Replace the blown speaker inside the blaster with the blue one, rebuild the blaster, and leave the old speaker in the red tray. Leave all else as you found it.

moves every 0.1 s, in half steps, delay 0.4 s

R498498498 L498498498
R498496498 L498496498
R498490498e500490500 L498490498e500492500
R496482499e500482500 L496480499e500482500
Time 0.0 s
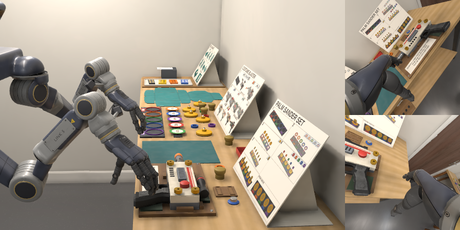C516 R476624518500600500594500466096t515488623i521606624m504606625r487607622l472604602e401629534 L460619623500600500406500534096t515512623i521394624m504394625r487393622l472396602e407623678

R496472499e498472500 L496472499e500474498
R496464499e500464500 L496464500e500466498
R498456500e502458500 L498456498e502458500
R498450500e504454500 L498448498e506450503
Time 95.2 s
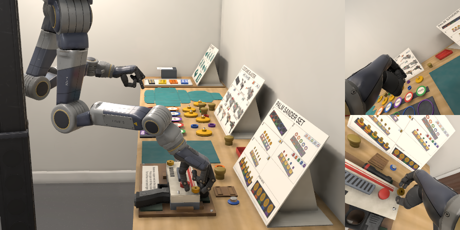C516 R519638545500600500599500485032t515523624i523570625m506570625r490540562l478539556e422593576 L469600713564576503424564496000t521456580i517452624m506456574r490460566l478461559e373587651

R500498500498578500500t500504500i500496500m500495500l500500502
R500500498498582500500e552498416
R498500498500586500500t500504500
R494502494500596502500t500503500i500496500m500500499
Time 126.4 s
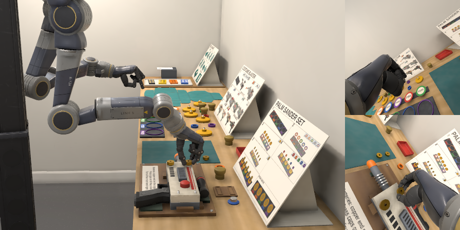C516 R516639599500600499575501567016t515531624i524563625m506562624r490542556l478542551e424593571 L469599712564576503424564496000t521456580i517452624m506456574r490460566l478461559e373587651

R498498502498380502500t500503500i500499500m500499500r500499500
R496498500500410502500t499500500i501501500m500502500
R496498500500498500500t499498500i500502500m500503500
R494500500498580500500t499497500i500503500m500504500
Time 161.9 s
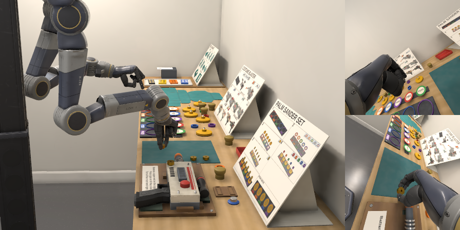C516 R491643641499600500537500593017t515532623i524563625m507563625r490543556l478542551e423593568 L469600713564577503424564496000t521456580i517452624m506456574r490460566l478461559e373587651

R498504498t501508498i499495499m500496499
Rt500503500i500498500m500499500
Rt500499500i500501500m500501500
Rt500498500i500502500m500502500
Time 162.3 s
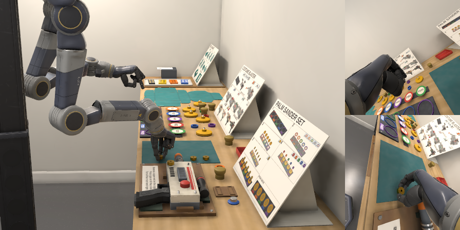C516 R490652642499600500545501589017t515532623i524563625m507563625r490543556l478542551e423593568 L469600712564577503424564496000t521456580i517452624m506456574r490460566l478461559e373587651

Rt500497500i500504500m500503500
Rt500496500i500504500m500504500
Rt500495500i500505500m500505500r500498504l500498504
Rt500495500i500503500r500499504l500499503
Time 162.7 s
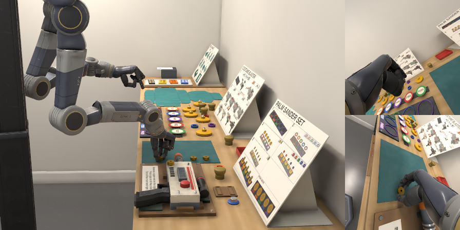C516 R490653642499600500545501589020t515530624i524565625m506565625r490543556l478542551e423593568 L469600712564576503424564496000t521456580i517452624m506456574r490460566l478461559e373587651

Rr500498507l501498506
Rl501500503
Rr500500504l500500503
Rr500500502l500500502
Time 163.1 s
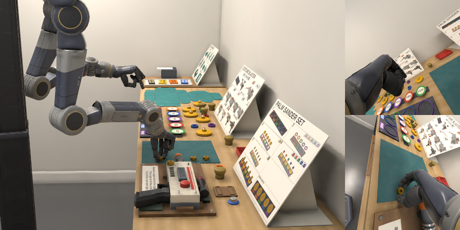C516 R490652642499600500545501589029t514526624i524570625m507569625r490542558l478541553e423593568 L469600712564577503424564496000t521456580i517452624m506456574r490460566l478461559e373587651

Rr500500502
Rr500500502
Rr500500502l501500501
hold
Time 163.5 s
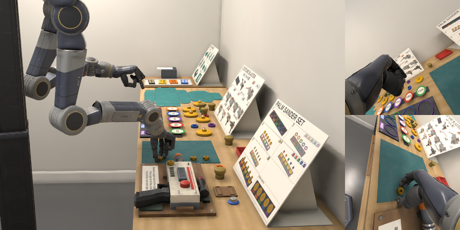C516 R490652642499600500545501590032t514523624i524570625m507570625r490541564l478540558e423593568 L469600713564576503424564496000t521456580i517452624m506456574r490460566l478461559e373587651

hold
R500500498l500499501
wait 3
R498490498
R498478498t501499500
R498472498502506498500t501503500i499498500m500498500r500500499l501500499
R498468496502514500500t500501500i500499500m500499500r500499500l501500500
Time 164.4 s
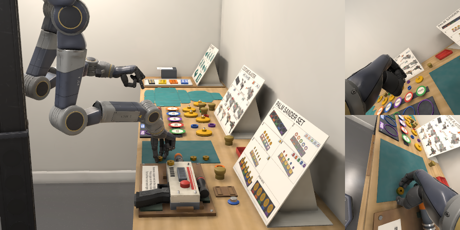C516 R490653642499600500545501589032t514523624i524570625m507570625r490541566l478539560e423593568 L469600712564576503424564496000t521456580i517452624m506456574r490460566l478461559e373587651

R500450490500540500500t500504500i499498500m500498500r500500499l500500499
R502434482498568500500t500499500i500501500m500501500r500500501l500500501
R504436468500584500500
R508448458500590500500
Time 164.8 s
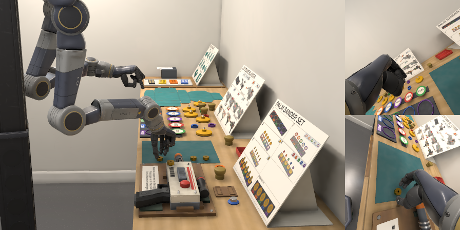C516 R490647642500600500549500587030t515525624i524569625m507569625r490540566l479539559e421593568 L469600712564576503424564496000t521456580i517452624m506456574r490460566l478461559e373587651

R510462450500592500500e496500502
R512472446500594500500e514502504
R514484442498594500500
R514490442498594500500
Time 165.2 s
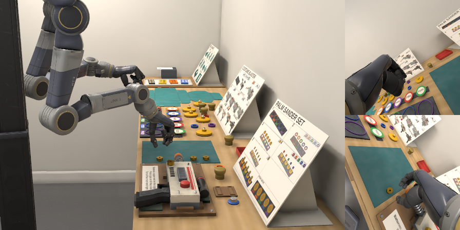C516 R492634635499600500589500546031t515524624i524570625m507570625r490540567l479539560e416592566 L469599712564576503424564496000t521456580i517452624m506456574r490460566l478461559e373587651

R512496442498594500500
R512498440498594500500
R514500436498592500500
R514500436498588502500
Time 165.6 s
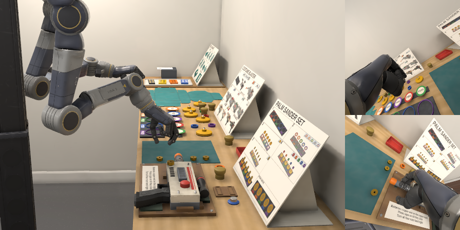C516 R495630623500600501597500477031t515524624i524570625m507570625r490540567l479539560e421593567 L469599712564576503424564496000t521456580i517452624m506456574r490460566l478461559e373587651

R510500446498572502500
R506500458498552502500
R506500462500542502500
R508500462500538500500
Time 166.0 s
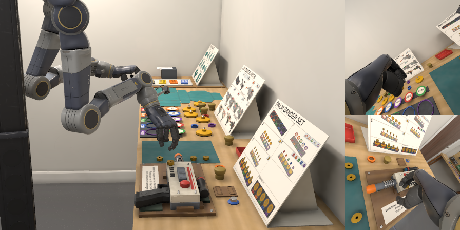C516 R498630609501600500555500416031t515524624i524570625m507570625r490540567l479539560e435593569 L469600713564577503424564496000t521456580i517452624m506456574r490460566l478461559e373587651

R506506468500534500500e504500512
R504514476500526500500e498500514
R500512486500516500500
hold
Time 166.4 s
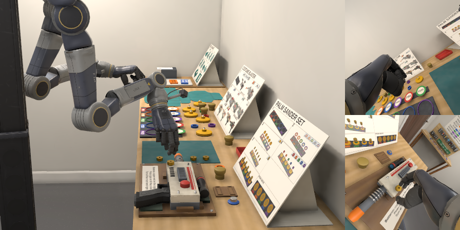C516 R500630601500600500526500403031t515524624i524570625m507570625r490540567l479539560e440592570 L469599712564576503424564496000t521456580i517452624m506456574r490460566l478461559e372587651

R498500498
hold
hold
hold
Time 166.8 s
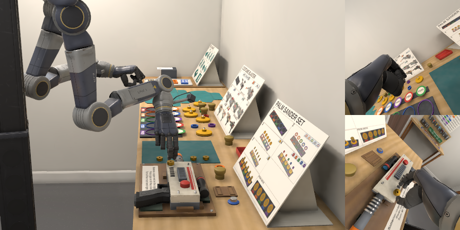C516 R500632598500600500516500401031t515524624i524570625m507570625r490540567l479539560e440592572 L469600712564576503424564496000t521456580i517452624m506456574r490460566l478461559e372587651

hold
R500516498
R500532498
R498530498
R498520498t500503500i500496500m500496500
R498510498500498500500m500495500
Ri500496500
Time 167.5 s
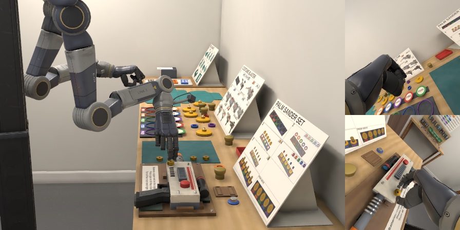C516 R501635598500600500516500401031t515524624i524570625m507570625r490540567l479539560e439592572 L469600712564576503424564496000t521456580i517452624m506456574r490460566l478461559e373587651

Rt500503501i500495500m500495500
hold
Rt500503500
Rt500503499r500500499l500500499
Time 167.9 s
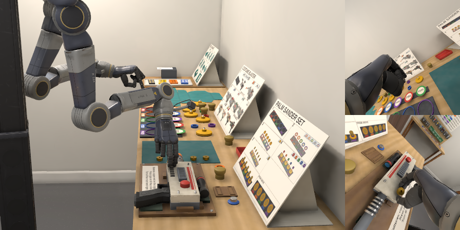C516 R500639598500600500517500401025t515526624i524566625m507566625r490540567l479539560e439593572 L469600712564576503424564496000t521456580i517452624m506456574r490460566l478461559e373587651

Rt501512496i499494498m499495497r500500497l500500498
Rt502519494i499491497m499491496l501500497
Rt502520494i499490497m499491496r500500497
R500498500500492500500t502520494i498490497m500491497r500500497l501501497
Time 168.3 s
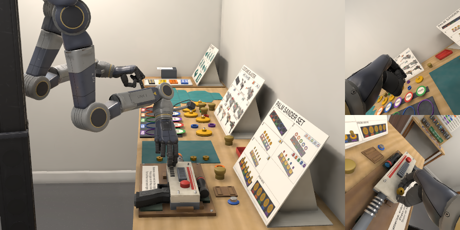C516 R500639598500600500517500401020t515528624i524563625m507563625r490540567l479539560e439593572 L469600712564576503424564496000t521456580i517452624m506456574r490460566l478461559e373587651

R500498498500452500500i498489497m500491497r500500497
R498498498500406500500t502520493i498488496m500490496r500500497l501500498
R498498500500384500500t503522492r500500497l500500498
R498500500500384498500t503521493l500500498
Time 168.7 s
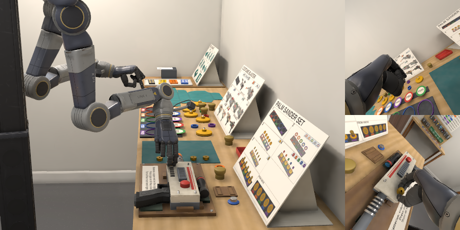C516 R500639598500600500519500402016t515531624i524562625m506561624r490540563l479539557e438593572 L469600713564576503424564496000t521456580i517452624m506456574r490460566l478461559e373587651

R498498500500394498500t502519494i498489497m500492497r500501497l500500498
R498498502500406500500t502518494i498490497l500501498e426480488
R498500502502412500500t501516495i498490497m500493497r500501498
R498500500502418498500t501513496i499492497m500494497r500501498
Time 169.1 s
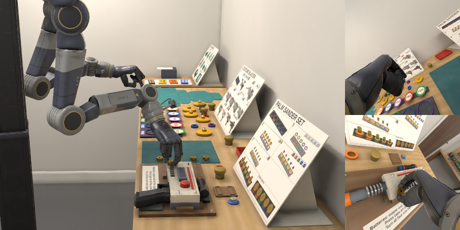C516 R500639598499600500588501452016t516531624i524562625m506561625r490540559l479540554e414592567 L469599712564576503424564496000t521456580i517452624m506456574r490460566l478461559e373587651

R498500500502422498500t501511497i499493498m500495498l500501499
R498500500500422500500t500510497r500501499
R498500500500422500500t500512496i499492497r499501499l500501499
R498500500500422500500t500514496i499491497m500494498
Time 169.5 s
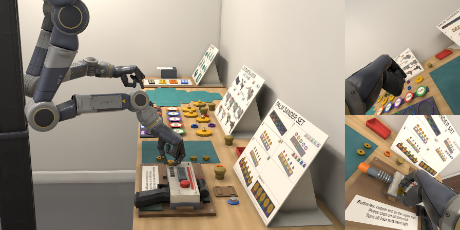C516 R501639598499600500600501508016t515530624i523562625m506561625r490541557l479541552e403588565 L469599712564576503424564496000t521456580i517452624m506456574r490460566l478461559e373586651

R498498500500416500500t501515496
R498498500500406500500t501519494i498489497m499491497r500501500
R498500500502396500500t501520493i498488496m499491496
R498500502502386500500i498489496
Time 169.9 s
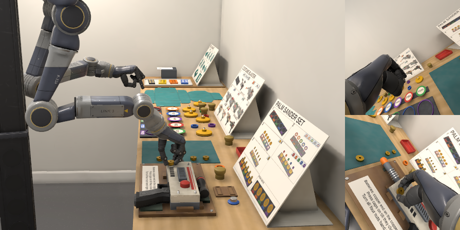C516 R501639598499600499574501567017t515530624i524562625m507561625r490542556l478542551e407590565 L469600712564576503424564496000t521456580i517452624m506456574r490460566l478461559e373586651

R498498500500382500500t501514496i499492498m500495498
R498498500500380500500t500505499i500498500m500499500
R498498500498396500500t500499500i500501500m500501500
R498498498498480502500t500498500i500503500m500503500
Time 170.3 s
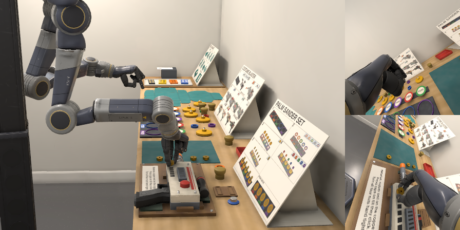C516 R501639598500600500514500599016t515530624i524562625m506560624r490543556l478542551e425593572 L469599712564576503424564496000t521456580i517452624m506456574r490460566l478461559e373586651

R498500498498570502500t499497500i500504500m500504500
R496500498498612500500t500496500i500504500m500505500
R496500496498618498500t500495500i500505500m500506500r500498504l500498504
R498500498500618498500t500497500m500505500r500499504l500499503
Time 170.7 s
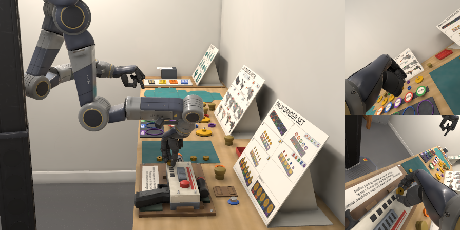C516 R501639598500600500465500594021t516528624i524564625m506562625r490543556l478542551e441592577 L469600713564577503424564496000t521456580i517452624m506456574r490460566l478461559e372586650

R500500500500614498500t500499500r500499503l501498506
R500498500500602498500r500497504e416482466
R500498500500588498500r500497504l500500503
R498498502500582498500l500500502
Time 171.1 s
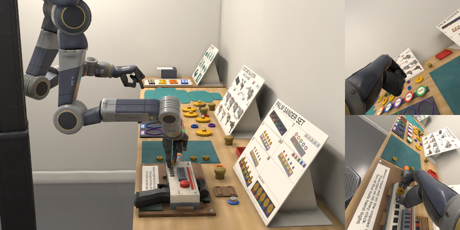C516 R500639598499600499549501587031t515523624i524570626m506569625r490542559l478540554e418592569 L468599712564576503424564496000t521456580i517452624m506456574r490460566l478461559e372586650

R498498502500578498500r500500502l500500502
R498498502500576498500
R498500502500576498500r500501501
R500500500498580498500r500501501l501500501
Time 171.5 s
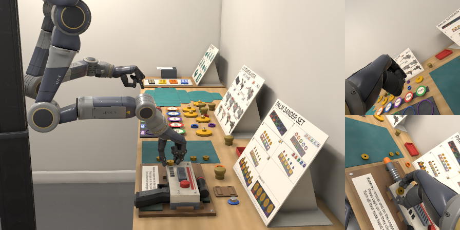C516 R500639598498600500592502538031t515524624i524570626m506569625r490539563l478540558e404589564 L469600712564577503424564496000t521456580i517452624m506456574r490460566l478461559e373587651

R502498500498586500500r500501501
R502498500500592500500t500505500i500494500m500496500r500501501
R500500498500604500500
R500500498500614500500t500505500i500494500m500496500
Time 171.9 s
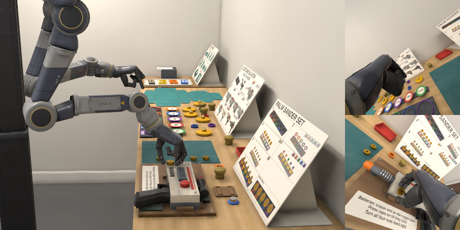C516 R500639598499600500599501488031t515524624i524570626m506569625r490540565l478539559e404589565 L469599712564576503424564496000t521456580i517452624m506456574r490460566l478461559e373587651

R500498498498618500500t500504500i500496500m500496500
R498498498498596502500t500503499i500498499m500499500
R498498500500510502500t501511497i499495498m500496498r500500498l500500498
R498500500500426504500t502520494i498491497m500493497r500500497
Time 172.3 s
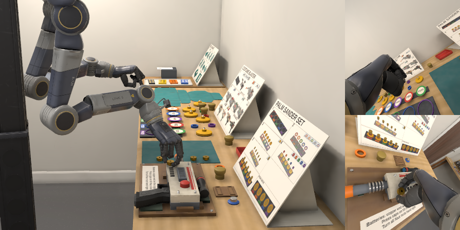C516 R501639598500600501563500422022t515528624i524564626m506566625r490540566l479539560e423593568 L469599712564576503424564496000t521456580i517452624m506456574r490460566l478461559e373587651

R494498498500388502500t502522492i498490497m500490496l501500497
R494498496500382500500r500500497
R496498496500392500500t500521493i499490497m500489496r500500497l501500498
R498498496500404500500t499520493l500500498e428480488
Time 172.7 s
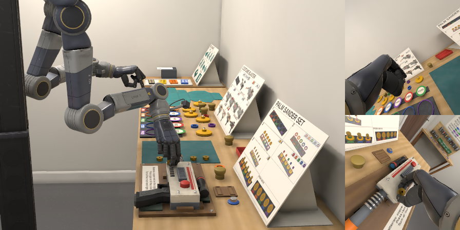C516 R501639598500600500552500415017t516531624i523561624m506564624r490540564l479539558e428593569 L469600713564577503424564496000t521456580i517452624m506456574r490460566l478461559e372587651

R500498496500412500500i498489496r500500497l500500498
R500498496500416498500t498519493i498491497l500500498
R500498496502420498500t498518494i498493498m499490497r500501497l500501498
R500498494502420498500t498517495m499491497l500501498
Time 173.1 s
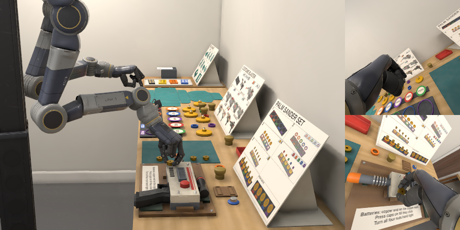C516 R500639598499600500598501478015t517532624i524560625m506563625r490540561l479540556e406590566 L468599713564576503424564496000t521456580i517452624m506456574r490460566l478461559e373587651

R502498494500420498500t498516495i499494498l500501498
R504498496500420498500t498514495i499494498m500493497r499501498l500501498
R504498496502414500500t497511496i499495498m501495497
R502498498502402500500t497509497i499497499m501496498r500501499l500501499
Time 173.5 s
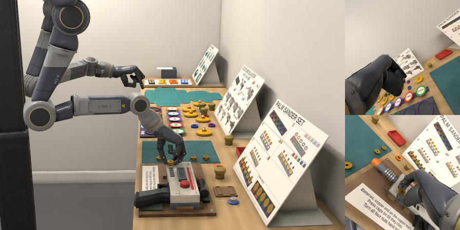C516 R500639598499600499589501545015t516532624i523560625m505563625r490541558l479541553e403589564 L469599713564576503424564496000t521456580i517452624m506456574r490460566l478461559e373587651

R504498498502392500500t497510497m500494498r500502499
R504498500502386500500t498517495i499493498m500491497
R504498502502382500500t499521492i498491497m500489496
R504498502504380500500t499522492m500490496
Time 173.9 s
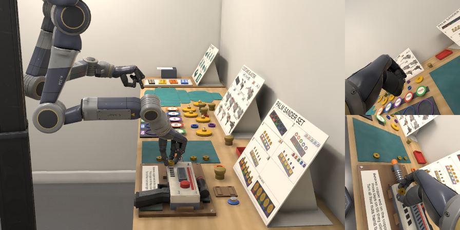C516 R500639598499600499550502587016t516531624i524560625m506564624r490542556l478542551e414592568 L469599712564576503424564496000t521456580i517452624m506456574r490460566l478461559e373587651

R504496502504394500500
R504496504502438500500t498520493i499493498
R504496506
Rt498518494i499494498m500492497
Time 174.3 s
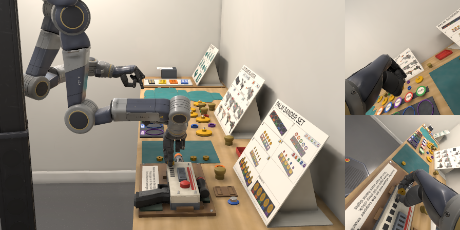C516 R500639597500600499466501594015t516531624i523558624m506563624r490543556l478542551e438593576 L469599712564576503424564496000t521456580i517452624m506456574r490460566l478461559e373587651

Rt497516495i499495498m500493498
R504496506502506498500t498511497i499497499m500495499
R504498506502548498500t499504499i500499499m500498499
R502498506502594498500t500499500i500501500m500500499
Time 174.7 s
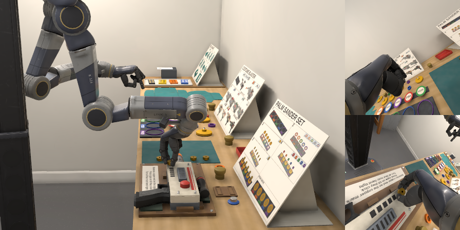C516 R500639597499600499442501582015t516531624i524558625m506563624r490543556l478542551e445591577 L469599712564576503424564496000t521456580i517452624m506456574r490460566l478461559e373587651

R502498504502616496500t500498500i500501500m500502500
R502498502502620496500t500497500i500503500m500503500
R500498500502616498500t501497500i500504500m500504500
R500496500502612498500t501495500i500509500m500505500r500498504l501498502
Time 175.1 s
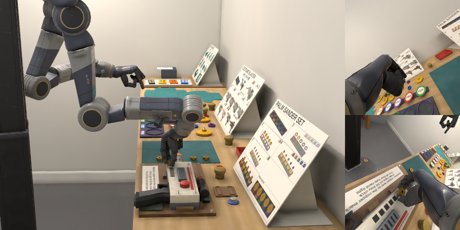C516 R500639597499600498474501597017t515530624i525560625m507564625r490543556l478542551e436593576 L469599712564577503424564496000t521456580i517452624m506456574r490460566l478461559e373587651

R500496500500602496500t500497500i499508500m500503500l500499503e414480468
R498496500500588496500i499505500r500498507l501498506
R498498500502582498500r500500504l500499504
R498500502502580498500r500500503
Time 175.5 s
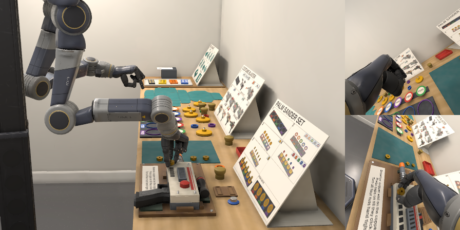C516 R500639598498600499565502576028t516525624i525567625m507569625r490542557l478541552e413592567 L469599712564576503424564496000t521456580i517452624m506456574r490460566l478461559e373587651

R500498502500578498500r500500502l500500502
R500498500500578500500r500500502
R500498500500584500500r500500502
R500500498498588498500r500500502l500500501
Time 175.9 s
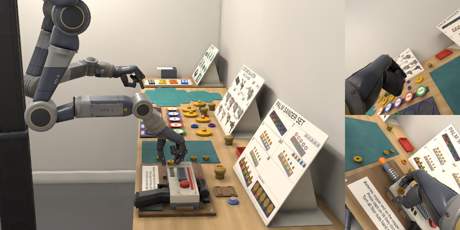C516 R500639598499600500595501531031t515524624i524570625m507569625r490541562l478539557e403589564 L469599712564576503424564496000t521456580i517452624m506456574r490460566l478461559e373587651

R502500498498592498500t500505500i500497500m500496500r500499502l501499502
R500500498500604500500
R500500496500616500500i500496500m500496500
R500498496498620502500t500504500i500496500m500501500
